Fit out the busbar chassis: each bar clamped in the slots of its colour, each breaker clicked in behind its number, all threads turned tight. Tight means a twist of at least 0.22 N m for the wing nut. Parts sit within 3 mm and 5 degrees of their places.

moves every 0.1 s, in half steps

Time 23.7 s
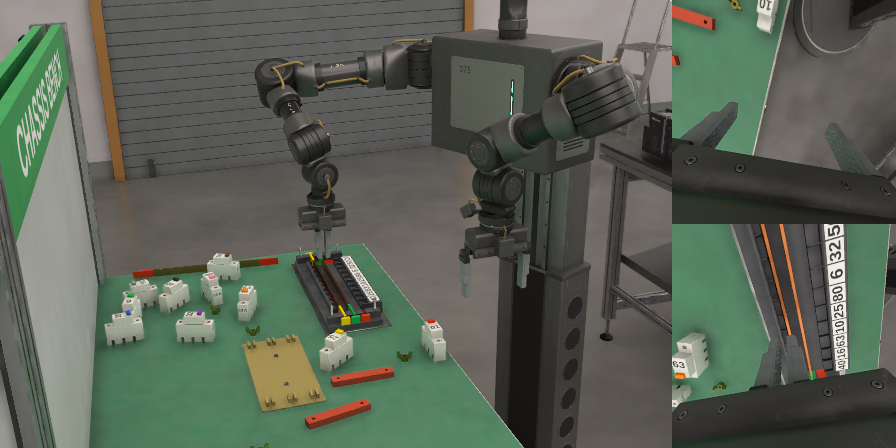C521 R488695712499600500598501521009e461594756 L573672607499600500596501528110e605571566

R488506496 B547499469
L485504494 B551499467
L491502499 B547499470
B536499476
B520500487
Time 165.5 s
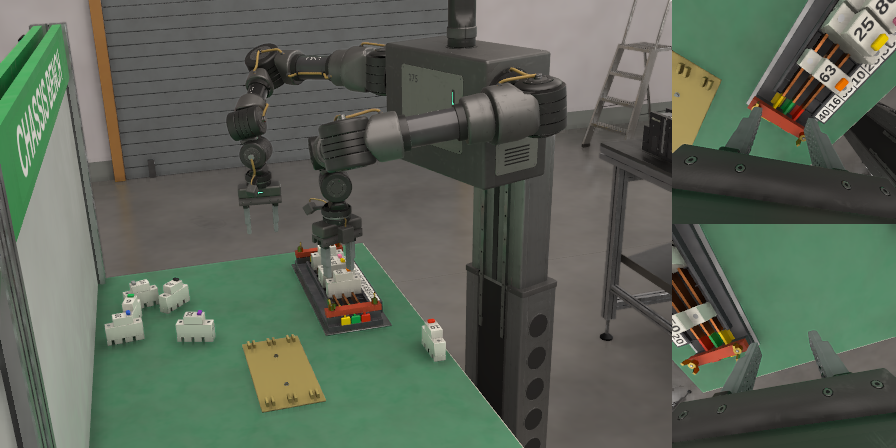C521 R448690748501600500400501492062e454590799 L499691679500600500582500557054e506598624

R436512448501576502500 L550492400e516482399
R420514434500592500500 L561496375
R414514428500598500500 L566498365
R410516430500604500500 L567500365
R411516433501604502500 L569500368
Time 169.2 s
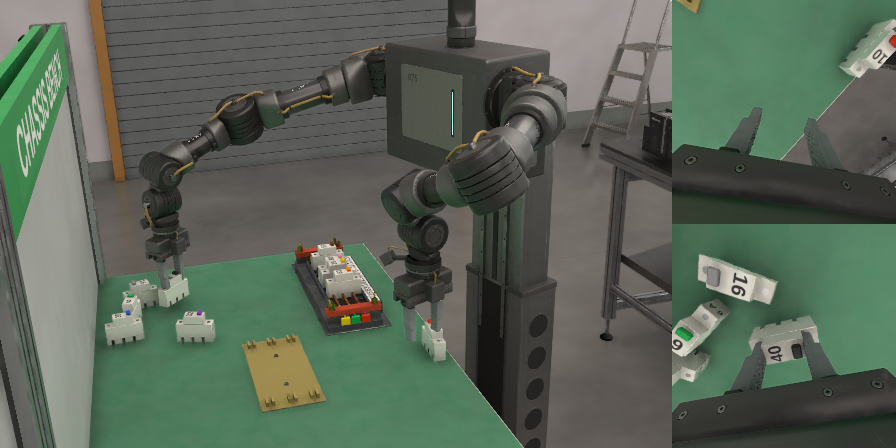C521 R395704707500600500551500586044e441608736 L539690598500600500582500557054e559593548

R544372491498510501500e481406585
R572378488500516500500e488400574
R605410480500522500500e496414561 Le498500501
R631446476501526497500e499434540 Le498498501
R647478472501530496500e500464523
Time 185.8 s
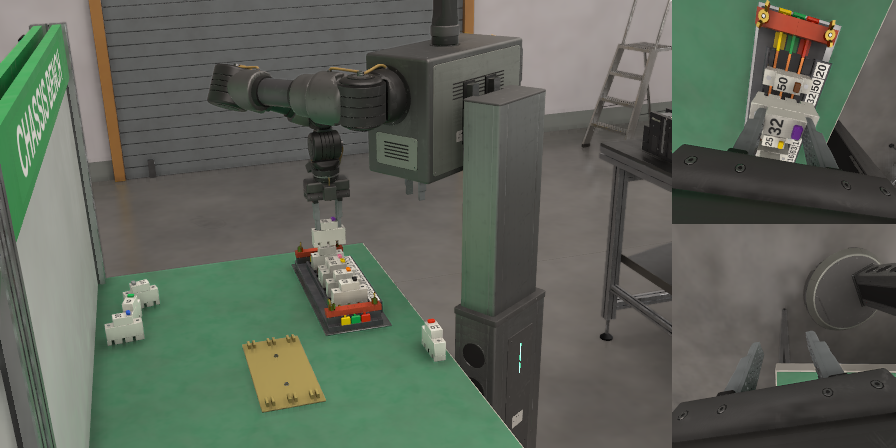C521 R556690806500600500546500411054e587592850 L492684735500600500597500523044e439588723

L499512498
L499530496
L499560498
L499578498
L500576500
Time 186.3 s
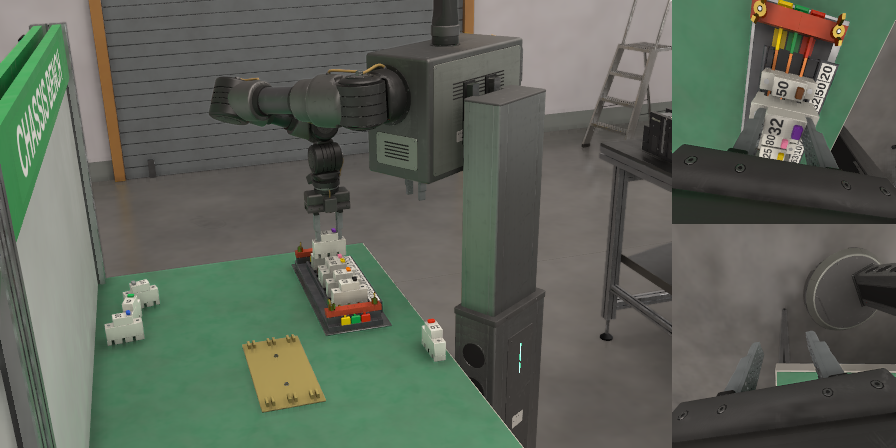C521 R556690806500600500546500411054e587592850 L492694734500600500597500523044e439598722

L500558500
L502544499
L501536497
L499534498
L500530500e501518496
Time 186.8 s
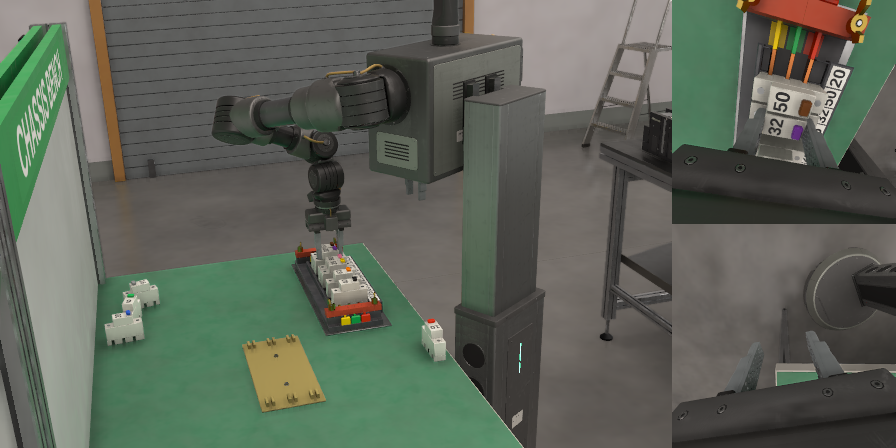C521 R556690806500600500546500411054e587592850 L492704734500600500597500523044e440607720

L499524498
L499514498
L499506498
L499498498
L499496498
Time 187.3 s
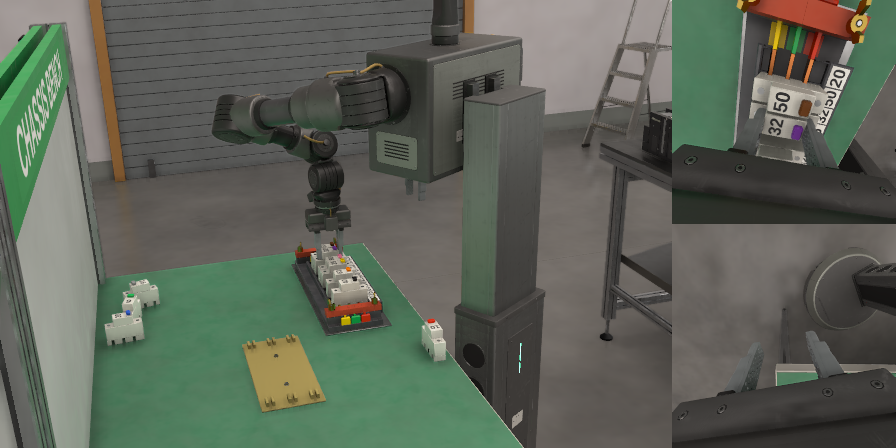C521 R556690806500600500546500411054e587592850 L492704734500600500597500523044e440607720

hold
hold
hold
L500496500500500500510
L500498500
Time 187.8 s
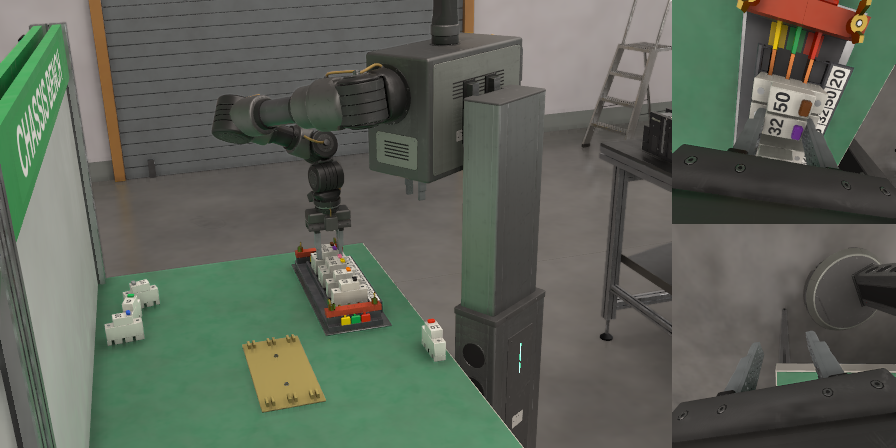C521 R556690806500600500546500411054e587592850 L492704734500600500597500523051e440607720

hold
hold
L500498500
L500484500
L499464498
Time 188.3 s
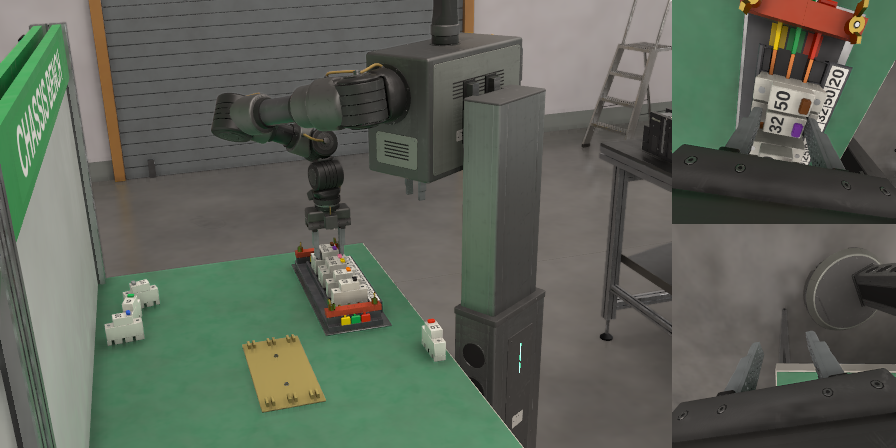C521 R556690806500600500546500411054e587592850 L492702734500600500597500523054e440606720

L496434495
L483414489500500500540
L455422473500498500540
L422446453500498500540e438436412
L396474437499498498540
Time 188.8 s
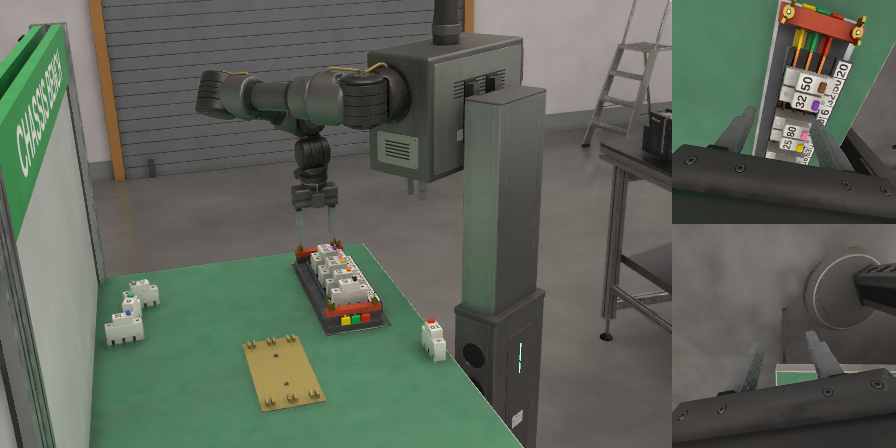C521 R556690806500600500546500411054e587592850 L482686728500600501597500524076e433591713

L380490427499498498534
L376500424500496500500
L375500425
L378500428
L380500427498498501500e491486351
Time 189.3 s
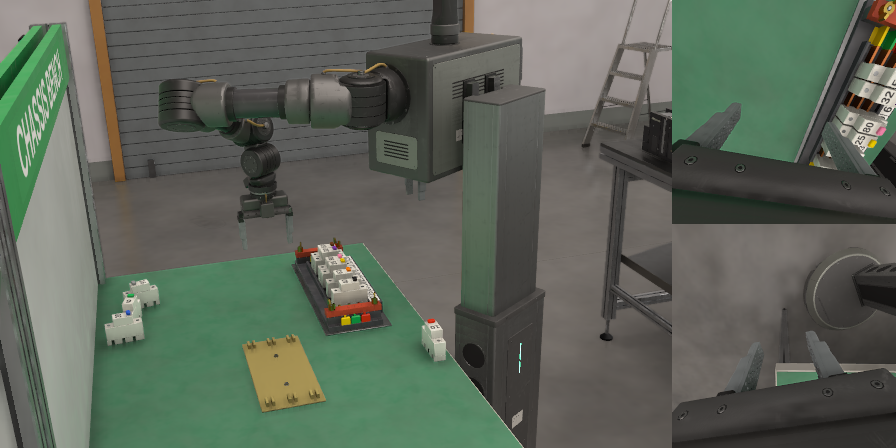C521 R556690806500600500546500411054e587592850 L452685710500600501597499526102e419587672

L377500426498496501500e502488360
L377500426e511490378
L375500425501496502500e516492388
L377500426
L378500428501498502500
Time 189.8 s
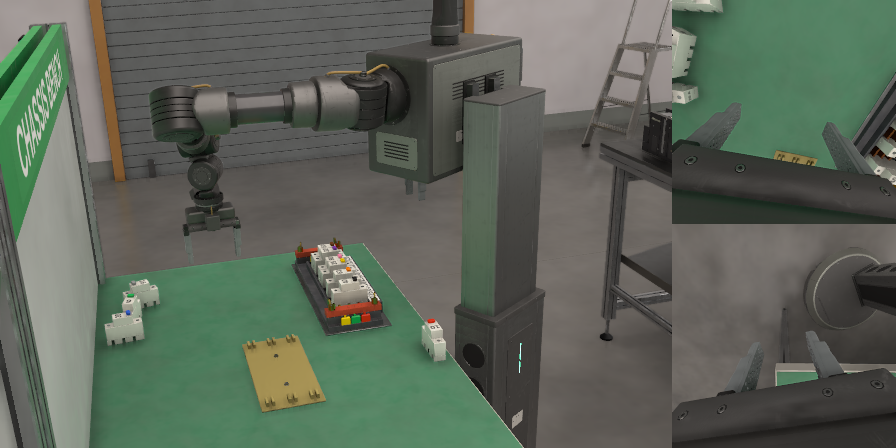C521 R556690806500600500546500411054e587592850 L421686692500600501596500529102e422585642

Re500498500 L375498427498498501500e517512439
L375498427498496501500e513512459
L377502426e507506478
L380510427501498502500
L384520432501498502500
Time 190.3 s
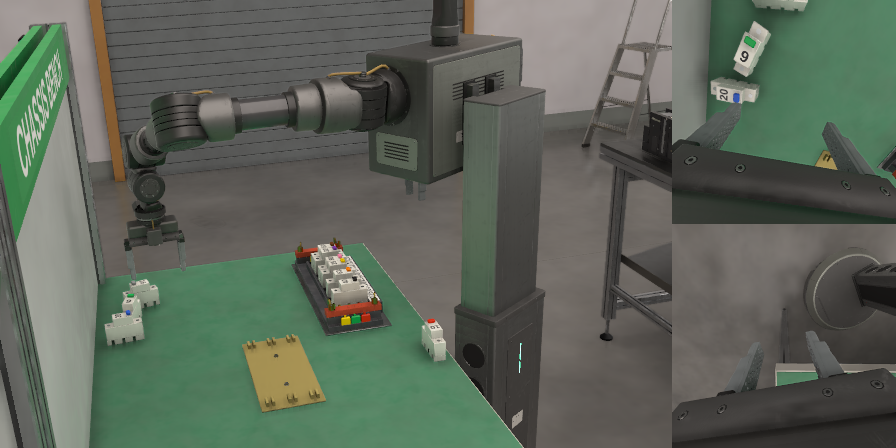C521 R556690806500600500546500411054e587592850 L391686674501600501595499531102e425587633

L399546442
L422568457499498503500
L454568476
L480552492
L496530501
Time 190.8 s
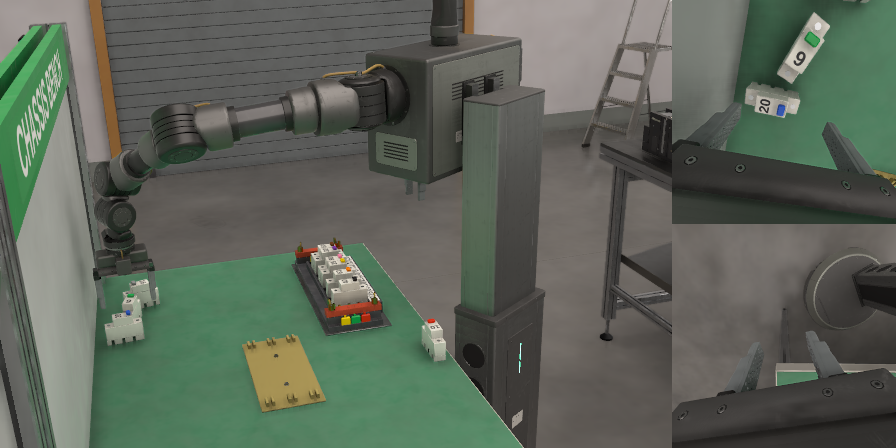C521 R556690806500600500546500411054e587592850 L377700666500600500595500532102e422594641

hold
L503500501500500500500
hold
L500500500
hold
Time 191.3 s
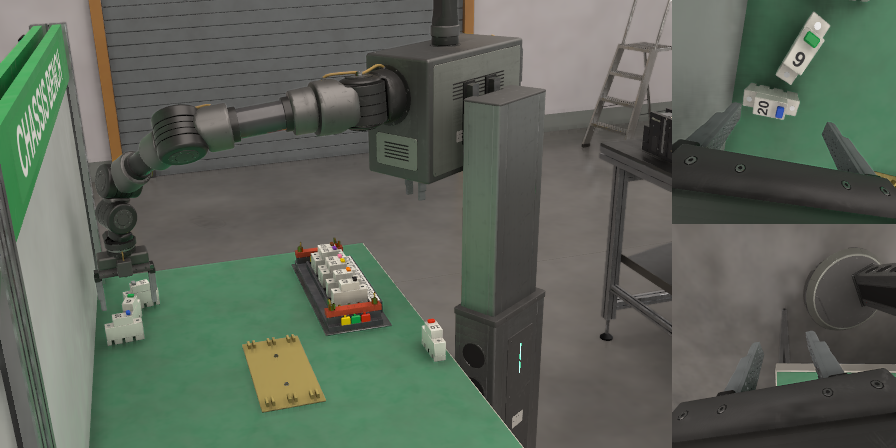C521 R556690806500600500546500411054e587592850 L377700667500600500595500532102e422595642

L497512499500500500492
L495530498
L495546498
L497554499
L498542501
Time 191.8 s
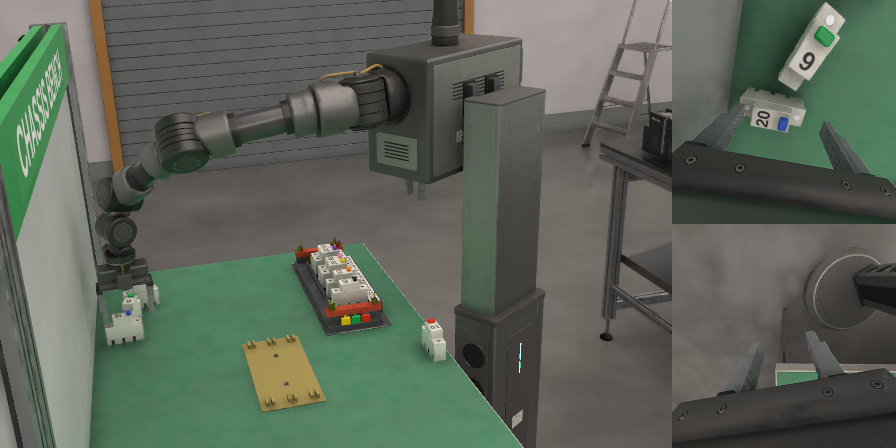C521 R556690806500600500546500411054e587592850 L376709666500600500595500532094e422601645

L501522502
hold
hold
L500500500500500500460
L500500500500500500460
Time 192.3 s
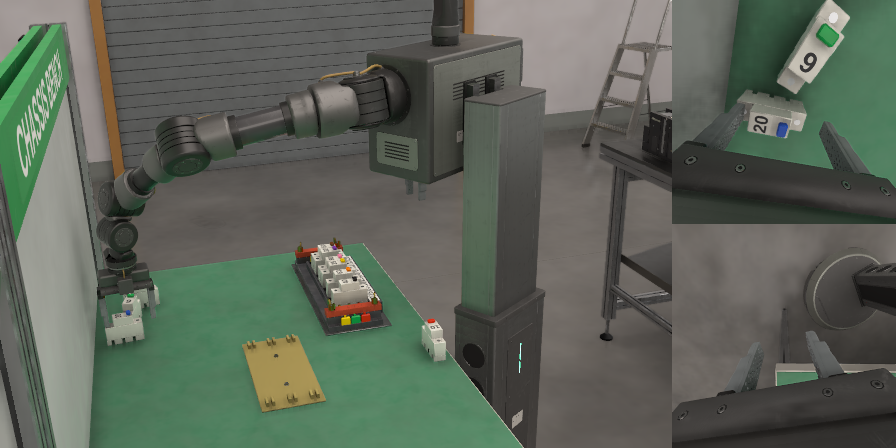C521 R556690806500600500546500411054e587592850 L377711666500600500595500532094e422603647

L500500500500502500460
L500500500500500500460
L500500500500500500460
L502500499500500500473
hold
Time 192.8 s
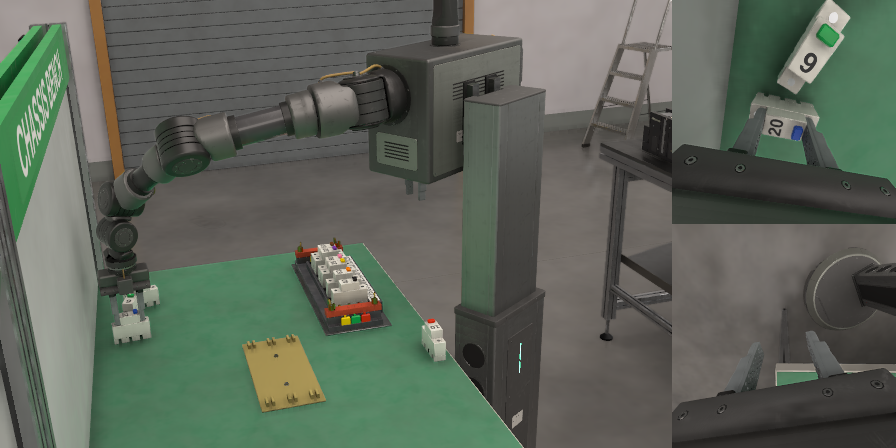C521 R556690806500600500546500411054e587592850 L376711666500600500595500532044e422603647

hold
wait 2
L500484500
L501462502
L506424506
L519396512
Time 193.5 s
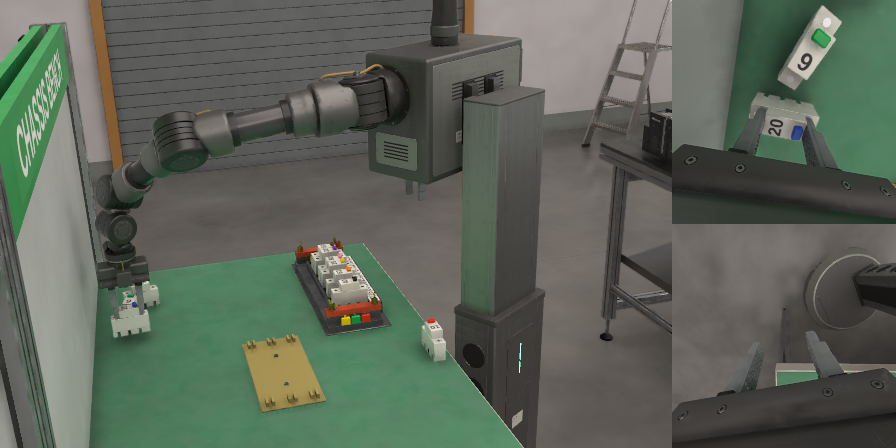C521 R556690806500600500546500411054e587592850 L376706666500600500595500532044e422598643

L541382528
Re500500500 L564390545500502500500e512434456
L588418565
L603452577499502498500
L612480584499502498500
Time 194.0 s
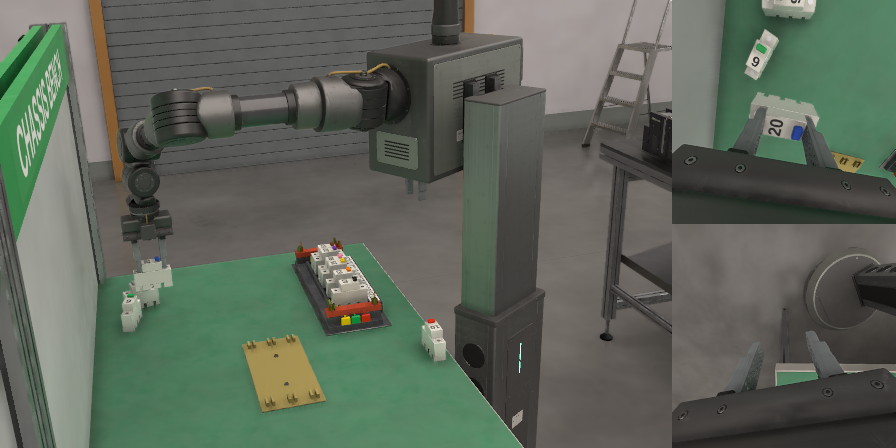C521 R556690806500600500546500411054e587592850 L390683676499600500595501531044e424585634

L615494587499504498500
L619500588
L621500587e483496561
L619498588502502499500e484498575
L619498586502504499500e485498590
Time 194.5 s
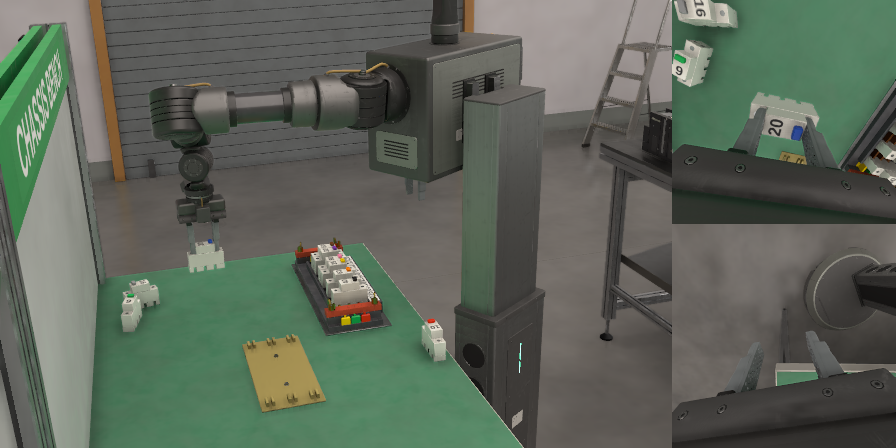C521 R556690806500600500546500411054e587592850 L421681699499600500596501529044e421584645

L619500586e487506604
L617500587499504498500e489502620
Re500498500 L614500585e499504632
L619498588e507504642
L618502584500502500500e519512648
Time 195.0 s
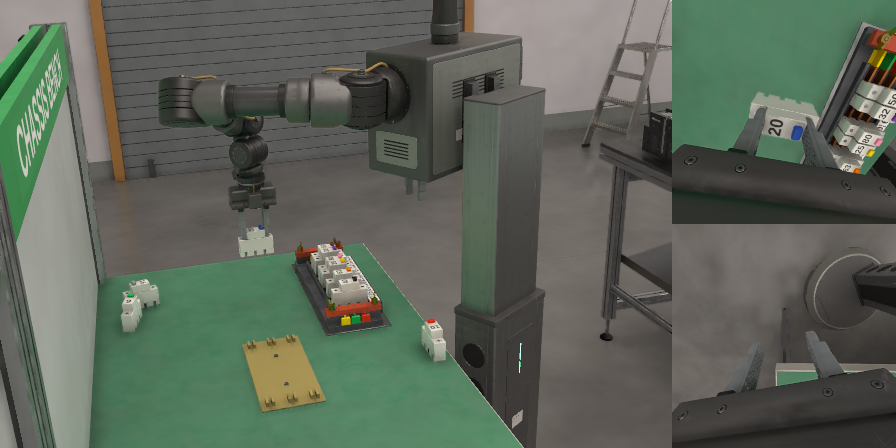C521 R556690806500600500546500411054e587592850 L447681718500600500596500527044e420586675

L616496585e531506650
L616500585502504499500e545508649
L615500583e556508644
L610502580499504498500e569494639
L599504574e575486626
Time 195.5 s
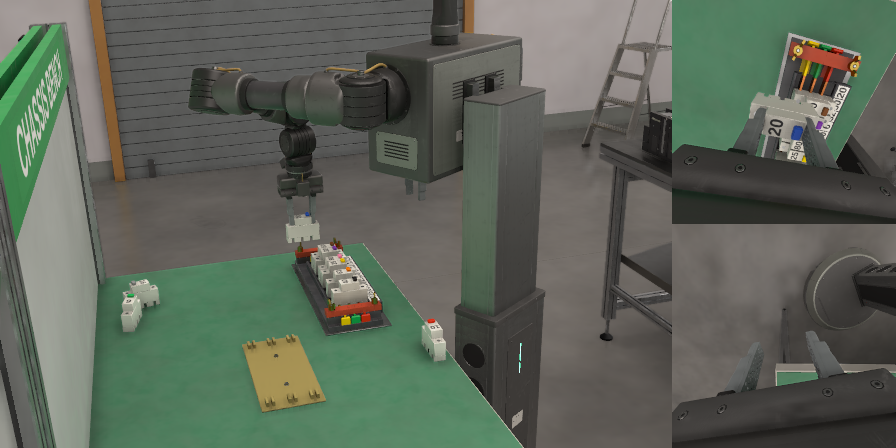C521 R556690806500600500546500411054e587592850 L478682741500600500597500524044e432587712

L571510554e557496586
L545512533e535508551
L520508514e514510523
L505502502e506502506
L499500498
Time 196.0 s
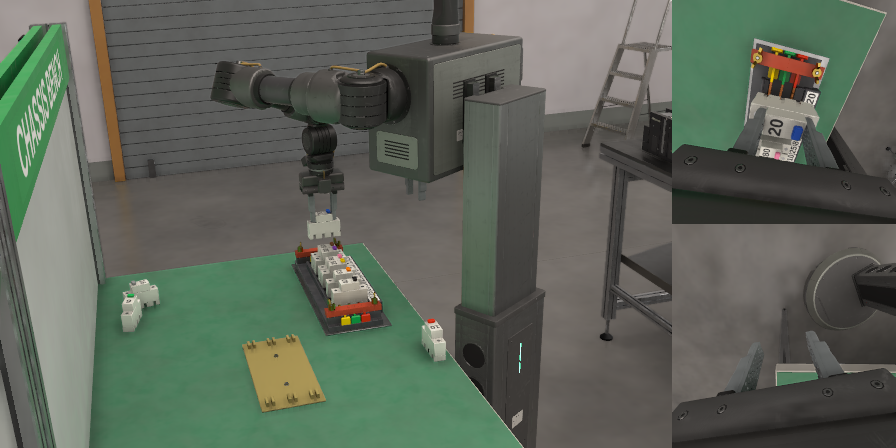C521 R556690806500600500546500411054e587592850 L489684749500600500597500523044e441587725

hold
hold
hold
L500512500
L497532499
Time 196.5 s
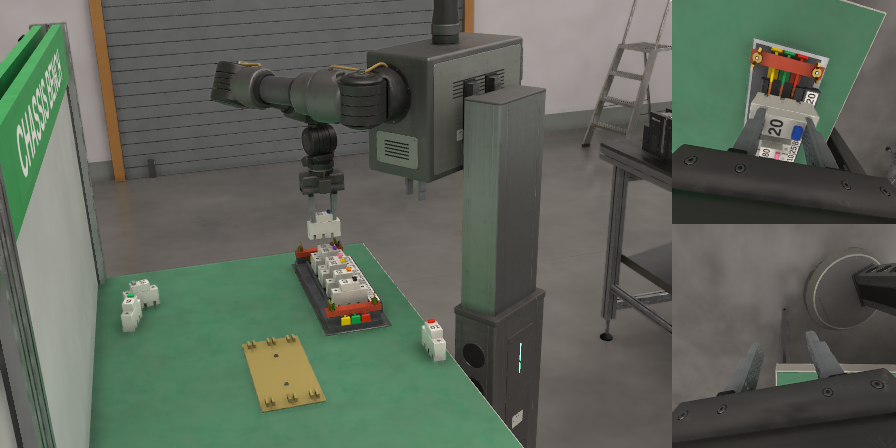C521 R556690806500600500546500411054e587592850 L489685749500600500597500523044e441588725

L499560498
L499578498
L499574498
L500558500
L500544500
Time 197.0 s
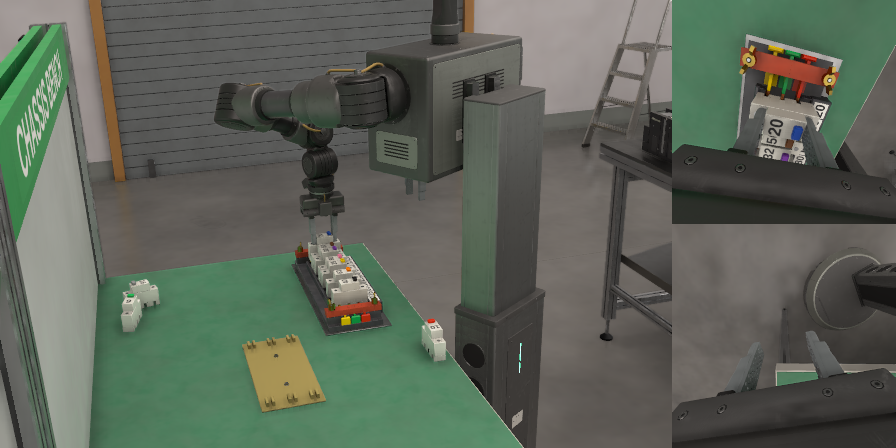C521 R556690806500600500546500411054e587592850 L489701749500600500597500523044e442601724

L500538500
L500534500
L500528500
L499522498
L499514498
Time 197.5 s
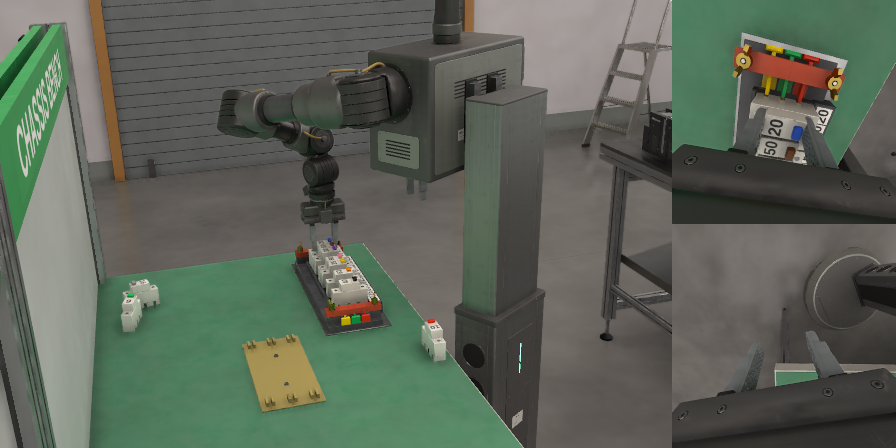C521 R556690805500600501546501411054e587592850 L489704749500600500597500523044e442605724

L499506498
L499498498
L499496498
hold
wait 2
L500498500
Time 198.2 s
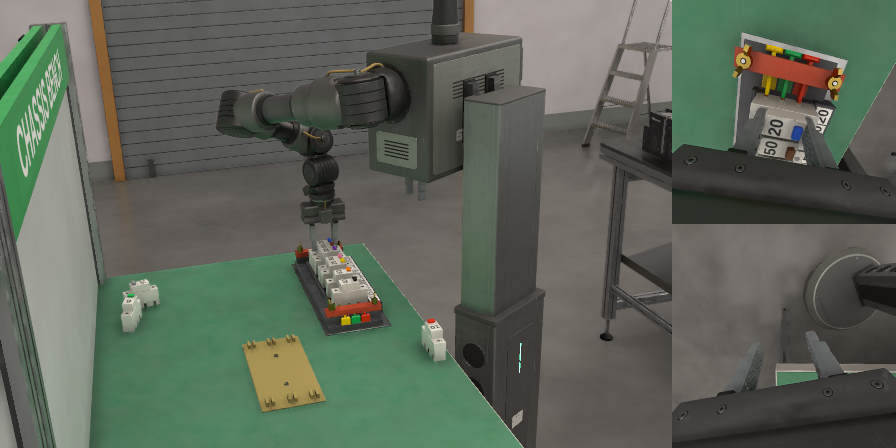C521 R556690806500600500546500411054e587592850 L489704749500600500597500523044e442605724

hold
hold
hold
L500500500500500500510
hold
L500498500
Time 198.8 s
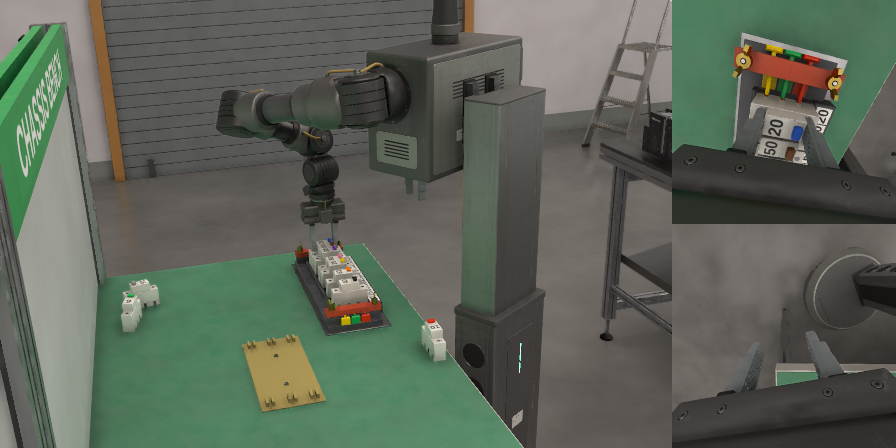C521 R556690806500600500546500411054e587592850 L489704749500600500597500523053e442605724

hold
L499498498
L499488498
L499470498
L497440499500498500500
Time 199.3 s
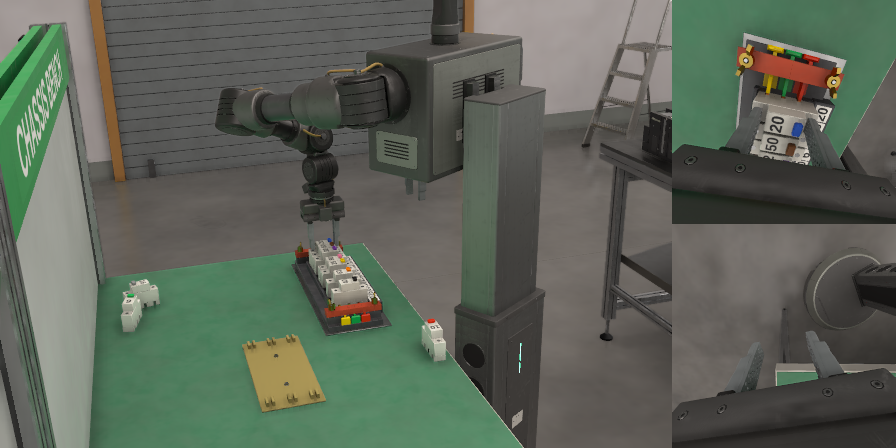C521 R556690806500600500546500411054e587592850 L489702748500600500597500523054e442603724

L490416495500496500532
L464418481503488501500
L431438465503478501500
L401466447503468501500
L381486437504462501500e432474376
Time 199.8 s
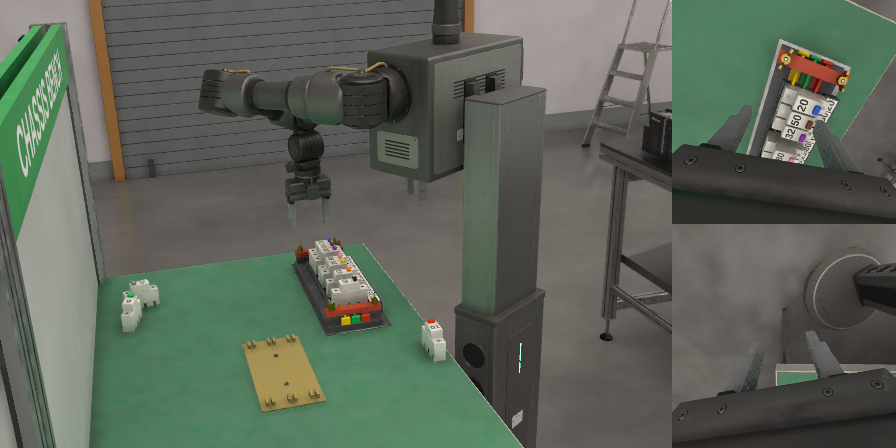C521 R556690806500600500546500411054e587592850 L480686744499600501594500533077e432589712

L373498432505460502500
L371500432503458503500
L374500436503458503500
L376500435503458503500
L375500433503460503500
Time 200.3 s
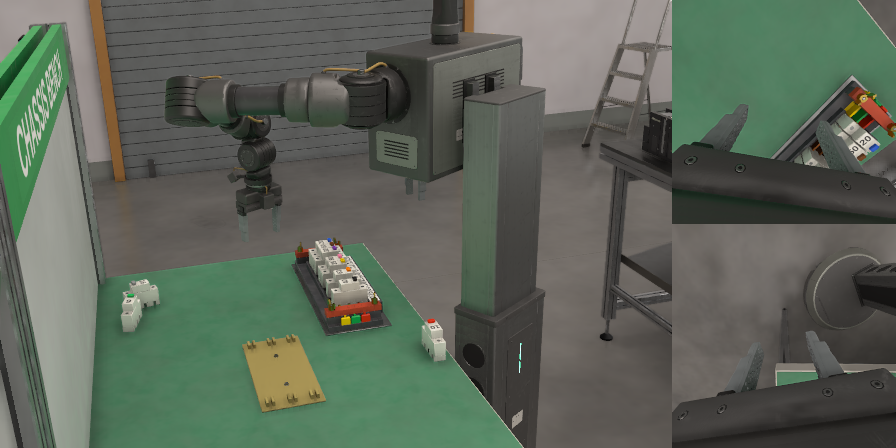C521 R556690806500600500546500411054e587592850 L449685728497600504577500564086e420587679

L373500432503460503500e491492389
L371500432504458505500
L374500436502458506500
L373500434502458506500
L376498435501460504500
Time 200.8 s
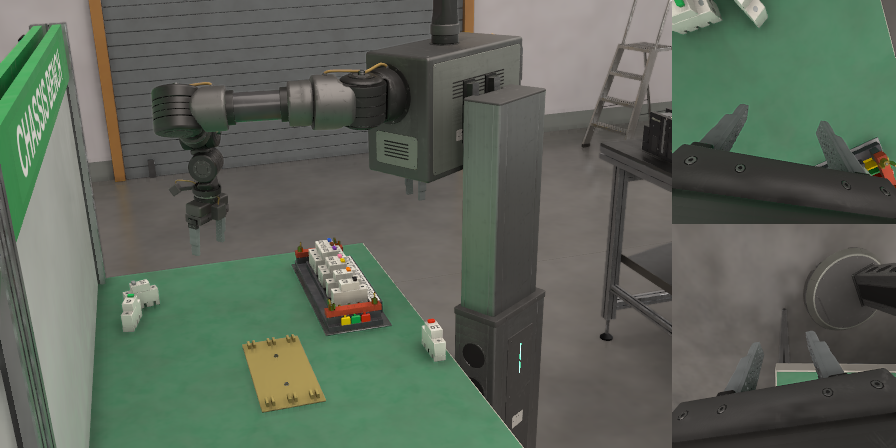C521 R556690806500600500546500411054e587592850 L418685712492600505550500586086e420586654

L375498433502460506500e507498453
L376500435502458506500e507496470
L373508434500458506500
L376520435500460506500
L394540446500466506500
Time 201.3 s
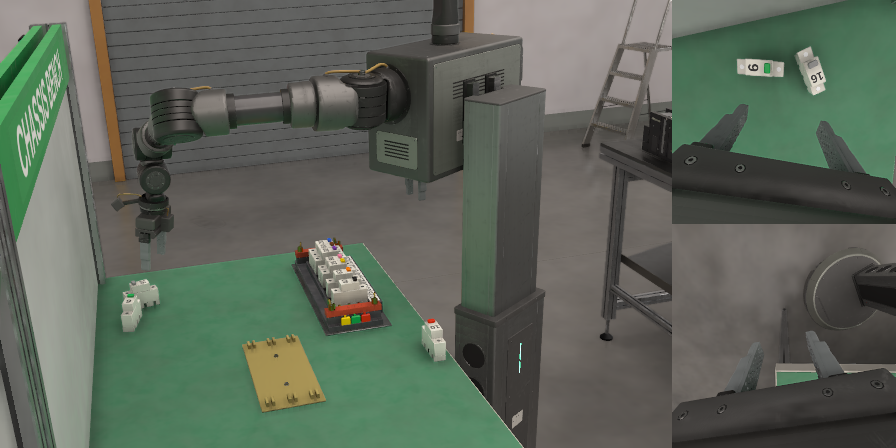C521 R556690806500600500546500411054e587592850 L387686696487599502517500598086e421587648

L417564457500472506500
L451568475499484504500
L475556490500492506500
L494532500
hold
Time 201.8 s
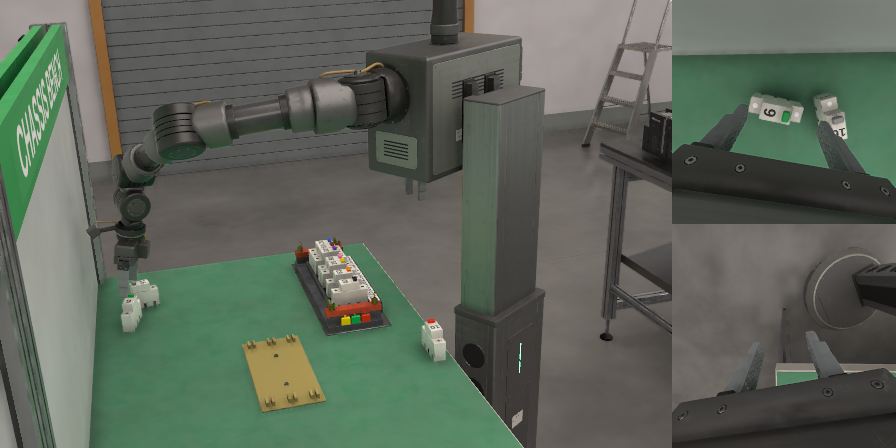C521 R556690806500600500546500411054e587592850 L372700688483599500500500600086e420596652

hold
hold
hold
hold
hold
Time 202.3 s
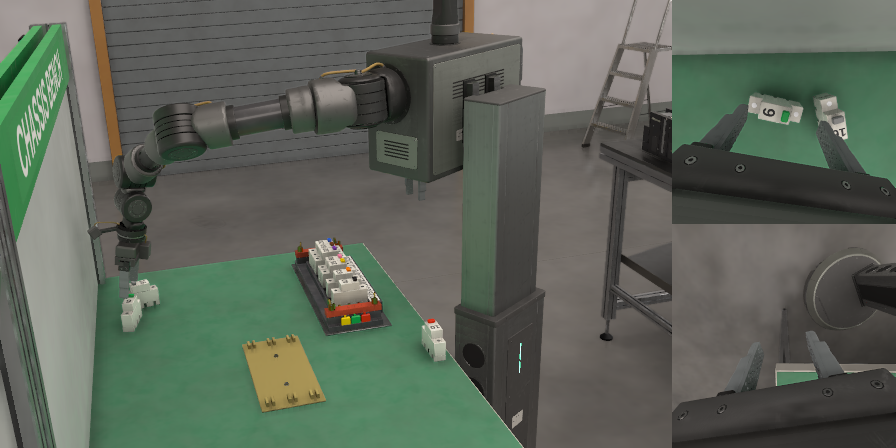C521 R556690806500600500546500411054e587592850 L372700688482598500500500600086e420596652

L501500502
hold
L501500502
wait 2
L500520500
L502540499500502500500
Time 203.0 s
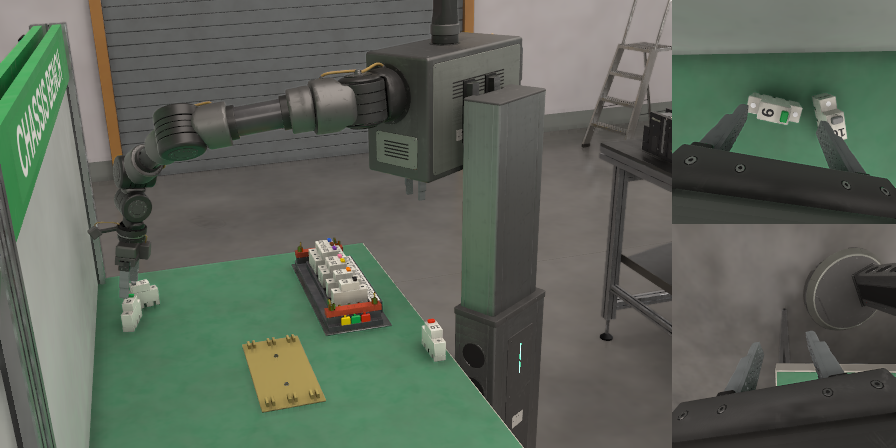C521 R556690806500600500546500411054e587592850 L372701688482598500500500600086e420597653

L502552499
L500548500
L500530500
L502512499
hold
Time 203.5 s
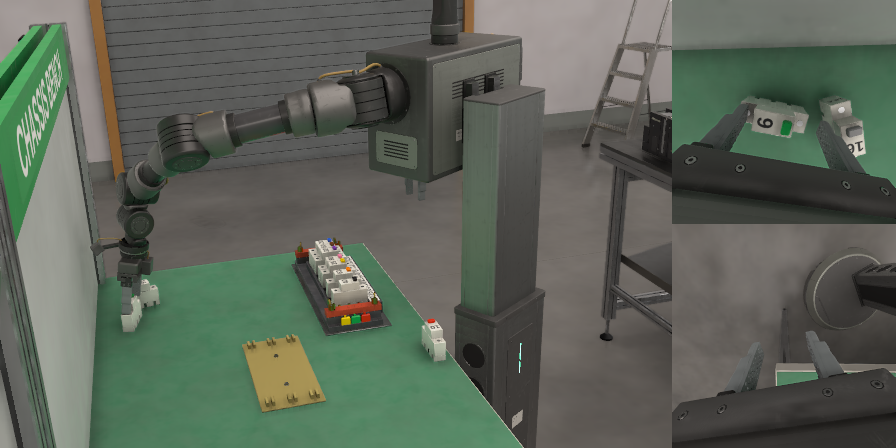C521 R556690806500600500546500411054e587592850 L372710688483598500501500600086e421603656

L500500500500500500460
L500500500500500500460
L500500500500500500460
hold
L500498500500500500463
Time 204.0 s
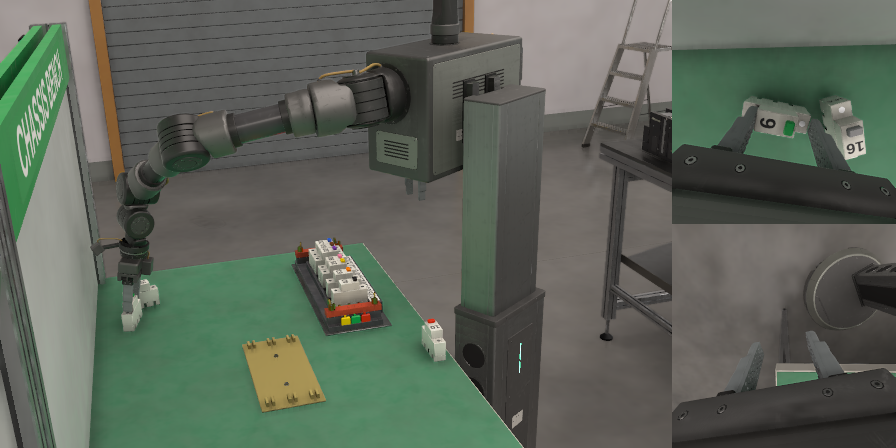C521 R556690806500600500546500411054e587592850 L372710688482598500501500600056e421603656

hold
L501500502
hold
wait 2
R500498500
R500492500e503492501 L500492500e499488503
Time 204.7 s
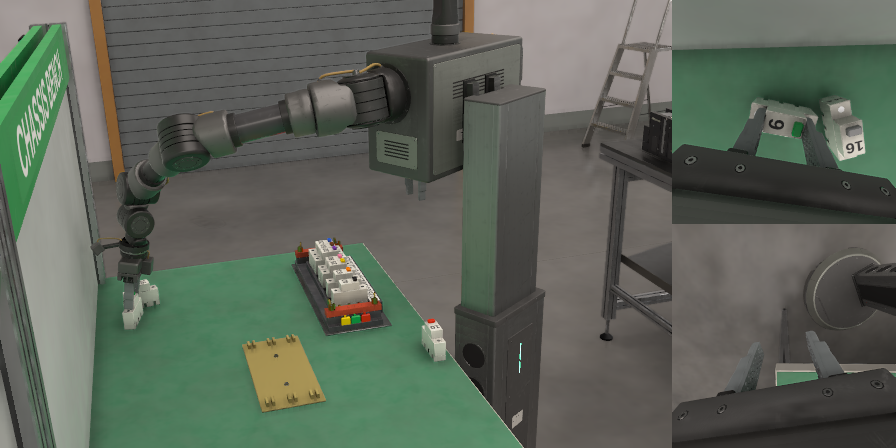C521 R556690806500600500546500411054e587592850 L372710688482598500501500600044e421603656

R500482500e503482501 L500482500e499478503
R500476500e502476499 L500474500e499472503
R502482499e501482502 L502480499
hold
hold
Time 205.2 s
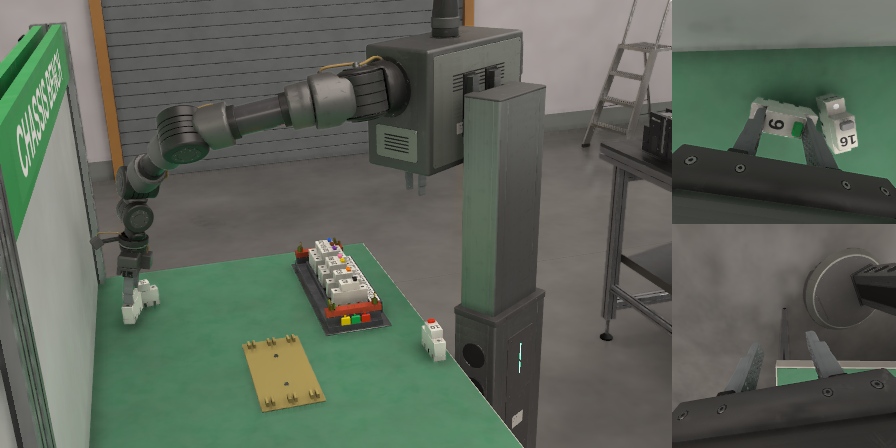C521 R556686806500600500546500411054e587588850 L372707688483598500501500600044e421599657

hold
hold
hold
L502482499
L504460501
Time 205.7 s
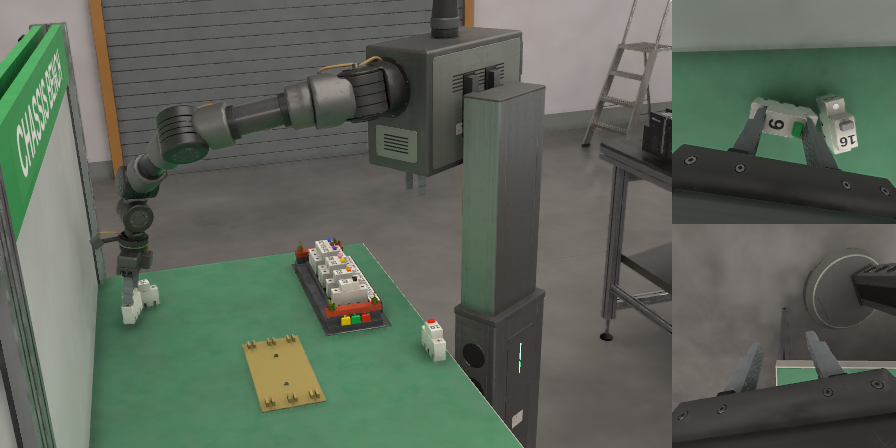C521 R556686806500600500546500411054e587588850 L372707688483598500501500600044e421599656

L512426504500504500500
L526402508500508500500
L555394519500518500500
L586406528500526500500
L614434537499534498500e506458458
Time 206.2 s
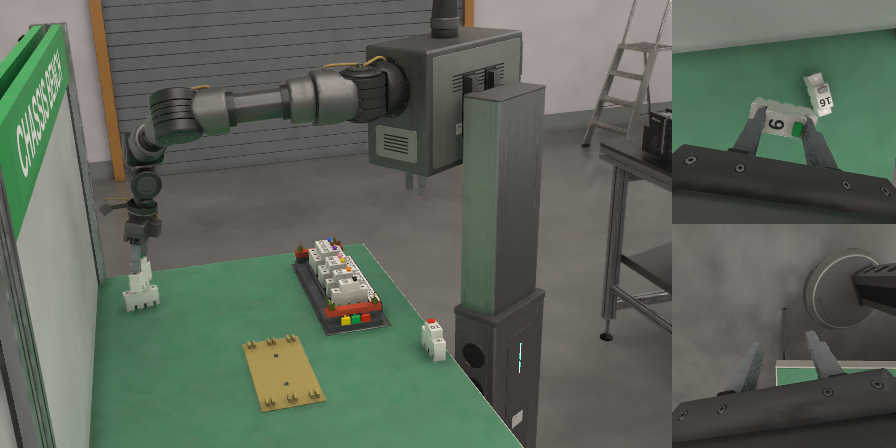C521 R556686806500600500546500411054e587588850 L381685692482598502512500599044e421585645

L629464542499540498500e505474477
L637488548499544498500e502490495
L638500545499544498500e501496508
L640502545499544498500
L640500545500542500500
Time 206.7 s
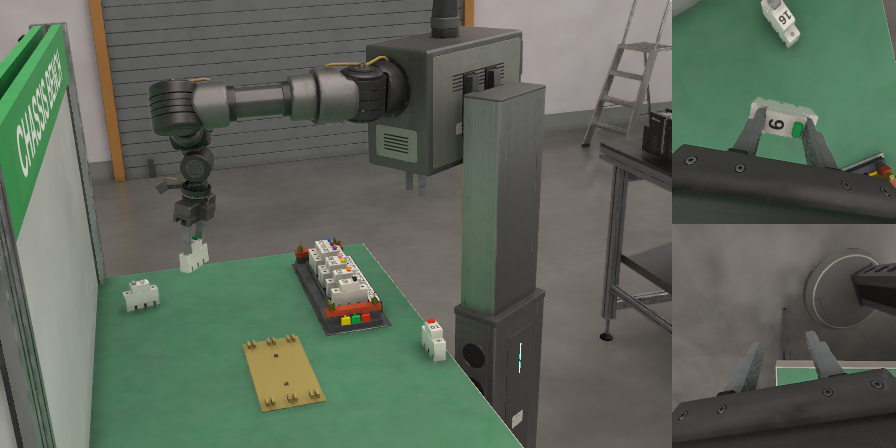C521 R556686806500600500546500411054e587588850 L414680702484598508545501589044e421582644

L641500547499542498500
L641498547499544498500e488504580
L639500547499544498500e490506601
L638500545500542500500e494508623
L638500545499542498500e504514640
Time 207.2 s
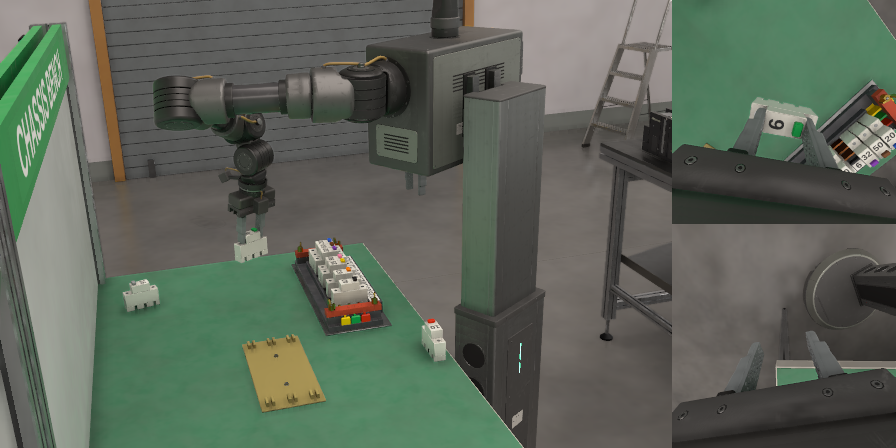C521 R556686806500600500546500411054e587588850 L447681713487598513574501567044e419584665

L640500545499544498500e516514662
L640500545499544498500e537514680
L640500543500542500500e561518695
L635502542500540500500e590492706
L621506539500536500500e613462698
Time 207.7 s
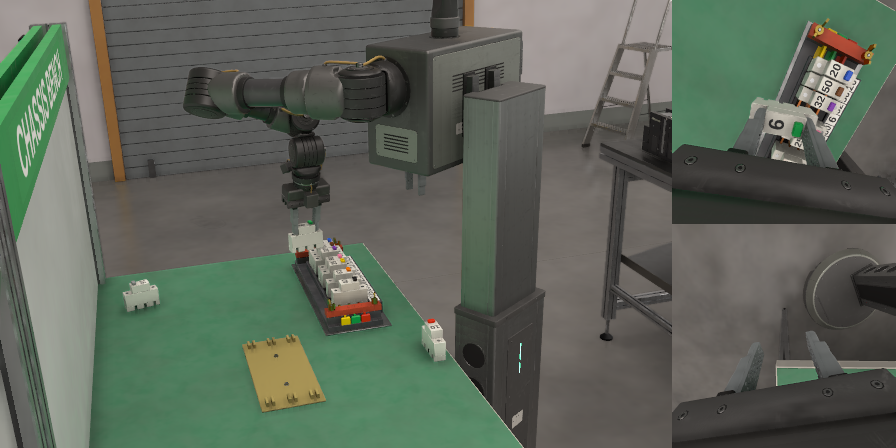C521 R556686806500600500546500411054e587588850 L481681724493598516593500537044e431587710

L586510528500528500500e596464643
L554512515499518498500e562492576
L525508504e522504528
Le505500509
L497498499
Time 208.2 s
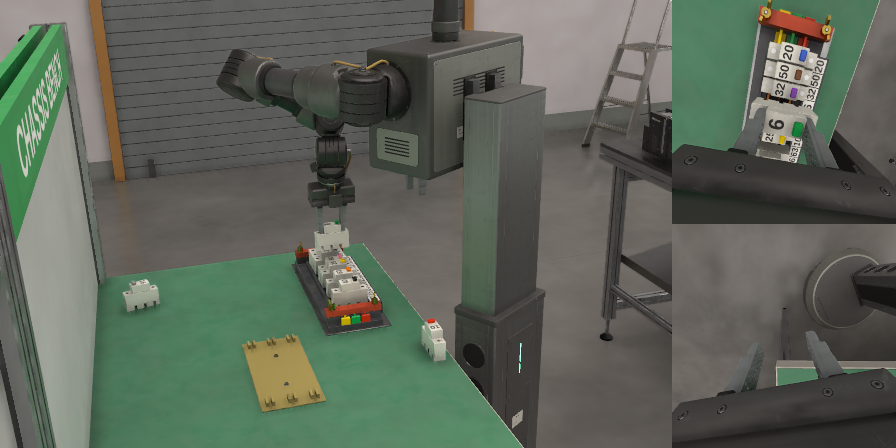C521 R556686806500600500546500411054e587588850 L494683728496599517597500523044e445583730

hold
hold
L503498501501500502500
L500502500
L499514498
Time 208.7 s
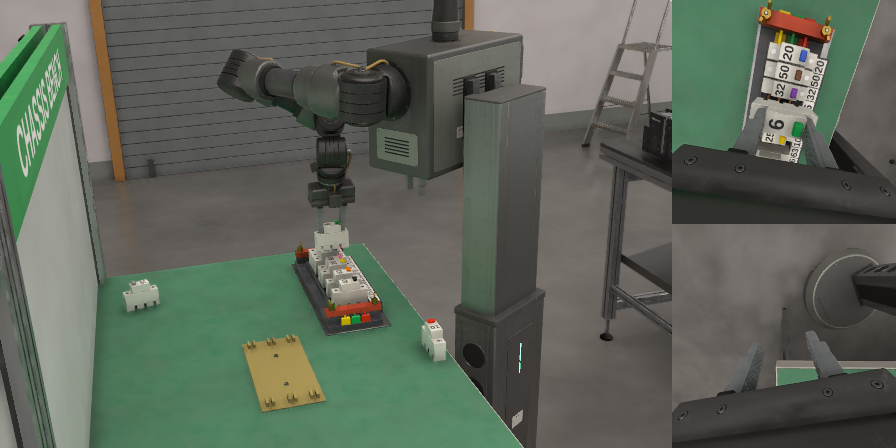C521 R556686806500600500546500411054e587589850 L494683728496598517597500523044e446583730

L499532498
L500558500e478584467
L500578500e469612447
L499576498
L499562496e484582453
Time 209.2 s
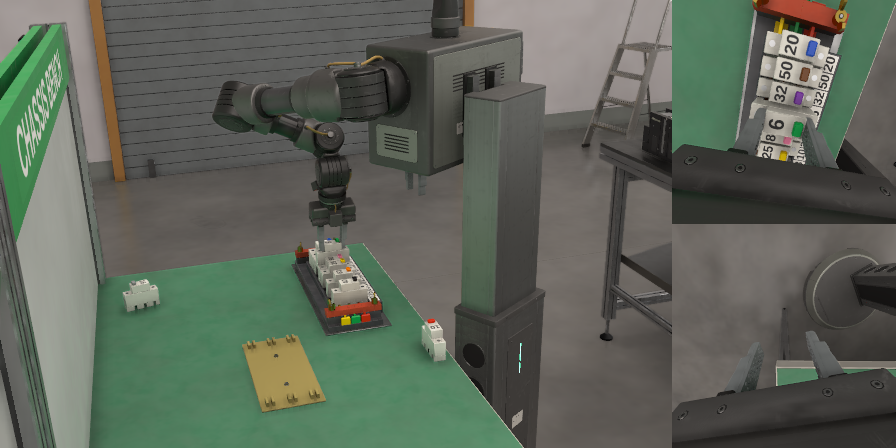C521 R556686806500600500546500411054e587588850 L494695728496599516597500523044e441602722

L500544500e487566456
L502538499
L502534499
L500530500
L502522499
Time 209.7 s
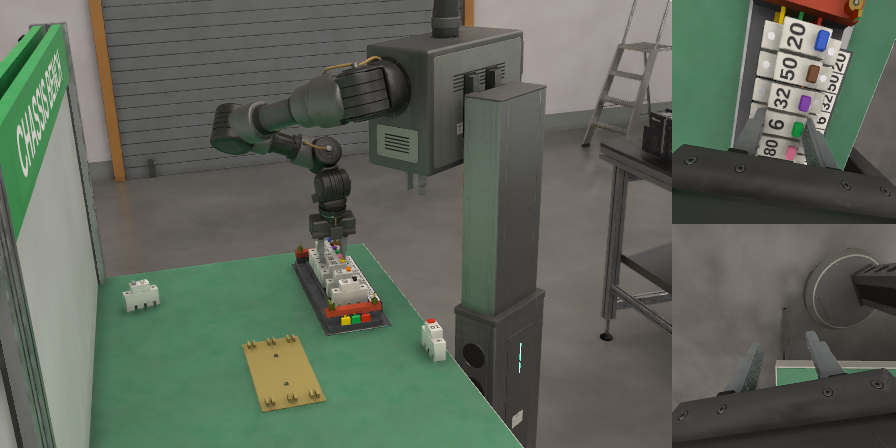C521 R556686806500600500546500411054e587588850 L494704728495598517597500523044e439611715

L502514499
L502504499
L502498499
L502496499
hold
